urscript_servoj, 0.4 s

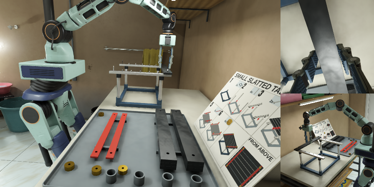R joints 3 53 46 69 -37 73 -47, 596 228 234, 0 0 -100, 100 -1 0, 46. Torso joints 418. Base. Camera 474 -890 362, -2 96 -28, 100 4 5
servoj([0.0441, 0.9196, 0.8113, 1.2092, -0.6475, 1.2703, -0.8153])
rq_move(170)
set_torso([0.418])
set_base([0.000, 0.000, 0.0000])

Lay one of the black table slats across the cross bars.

servoj([0.0459, 0.9130, 0.8097, 1.2235, -0.6519, 1.2570, -0.8085])
rq_move(147)
